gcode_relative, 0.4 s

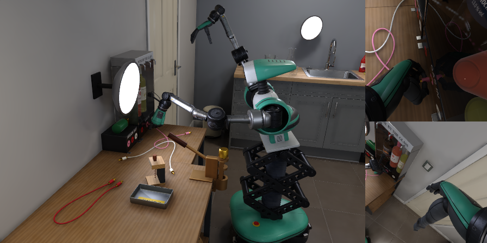R 483 -244 506, 0 0 -100, 100 0 0, 96, tips 15 -12 123, 21 106 124, 4 106 125, -13 107 122, -28 104 102. L 774 60 38, 49 -51 -71, -6 -83 56, 0, tips 13 -39 105, 18 -61 109, 6 -45 62, -10 -43 56, -22 -42 51. Base. Camera 454 1703 720, 7 -93 -37, -100 -8 2

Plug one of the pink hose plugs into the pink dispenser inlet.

G4 P0
